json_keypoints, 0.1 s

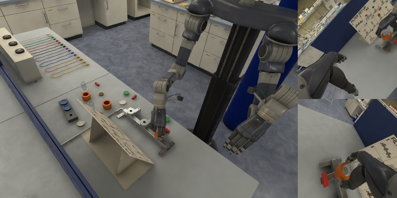R 521 -29 109, 0 -1 -100, 73 68 -1, 62, tips 15 8 124, 24 85 125, 6 85 125, -10 40 66, -21 39 60. L 443 299 293, 0 0 -100, -96 28 0, 96, tips 15 12 123, 21 -106 124, 4 -106 125, -13 -107 122, -28 -104 102. Base. Camera 1007 328 895, -54 -50 -68, -71 70 4
{"right": {"points": [520.2, -27.0, 228.7, 490.4, -56.5, 109.0, 550.7, -0.7, 108.4], "thumb": [15.3, 8.1, 124.4], "index": [23.5, 85.3, 125.1], "middle": [6.4, 85.1, 125.2], "ring": [-9.6, 40.0, 66.4], "little": [-21.2, 38.7, 59.9]}, "left": {"points": [442.9, 299.4, 412.5, 386.9, 315.2, 292.6, 498.4, 283.3, 292.4], "thumb": [15.0, 12.0, 123.1], "index": [21.1, -105.7, 124.2], "middle": [4.0, -106.2, 125.3], "ring": [-12.5, -106.9, 121.6], "little": [-28.1, -104.4, 102.2]}, "base": [0.0, 0.0, 0.000]}

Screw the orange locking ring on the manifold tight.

{"right": {"points": [520.9, -28.8, 227.9, 505.2, -66.9, 107.9, 536.9, 9.1, 107.9], "thumb": [15.2, 8.4, 124.4], "index": [23.6, 85.5, 125.1], "middle": [6.4, 85.3, 125.2], "ring": [-9.6, 40.1, 66.4], "little": [-21.0, 38.6, 60.0]}, "left": {"points": [443.1, 299.6, 412.3, 386.9, 315.5, 292.5, 498.5, 283.6, 292.2]}, "base": [-0.1, 0.0, 0.000]}
